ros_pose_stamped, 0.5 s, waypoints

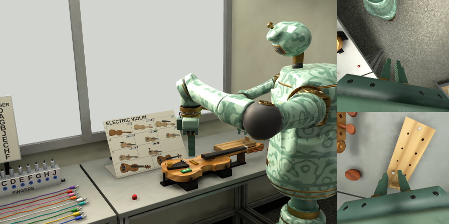R 232 -608 106, -1 0 -100, 95 -30 -1, 27. L 419 300 314, -1 0 -100, -7 100 0, 13. Base. Camera 292 1284 684, 19 -95 -23, -98 -19 -3
right_pose: {position: {x: 0.2322, y: -0.6079, z: 0.1055}, orientation: {x: -0.808, y: -0.590, z: 0.004, w: 0.003}}
right_gripper: {position: 0.0267}
left_pose: {position: {x: 0.4192, y: 0.2995, z: 0.3139}, orientation: {x: 0.035, y: -0.999, z: 0.001, w: 0.003}}
left_gripper: {position: 0.0130}
base: {forward: 0.0000, left: 0.0000, turn_left: 0.000}

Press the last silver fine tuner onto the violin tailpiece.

right_pose: {position: {x: 0.2205, y: -0.6274, z: 0.0818}, orientation: {x: -0.817, y: -0.577, z: 0.003, w: 0.002}}
left_pose: {position: {x: 0.4195, y: 0.2997, z: 0.3139}, orientation: {x: 0.035, y: -0.999, z: 0.001, w: 0.003}}
base: {forward: -0.0001, left: 0.0002, turn_left: 0.000}
